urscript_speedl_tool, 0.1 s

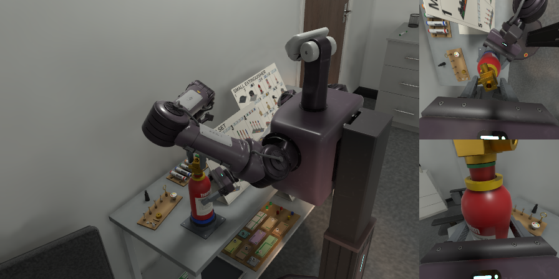R -97 935 1073, -88 34 -34, -37 0 93, 83. L -97 786 1071, 0 100 1, 73 1 -69, 50. Base. Camera 1084, -4 54 84, 100 7 0

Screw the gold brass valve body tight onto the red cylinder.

speedl(in_tool([0.000, 0.000, 0.000, 0.00, 0.00, 0.00]), a=5) # right
rq_move(77) # right
speedl(in_tool([-0.004, 0.004, 0.003, 0.01, -0.01, -1.08]), a=5) # left
rq_move(140) # left
set_base([0.000, 0.000, 0.00])
